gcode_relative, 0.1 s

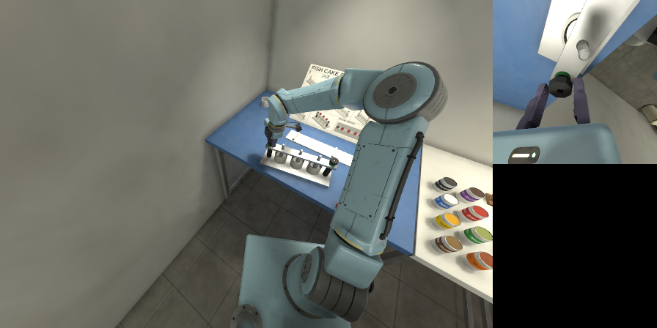R 537 144 122, 0 1 -100, -90 -43 0, 41. Camera 14 194 637, 61 8 -79, 13 -99 0

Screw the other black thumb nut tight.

G91 G1 X2.5 Y-2.6 Z0.4 A0.0 B0.0 C10.9 S40.7
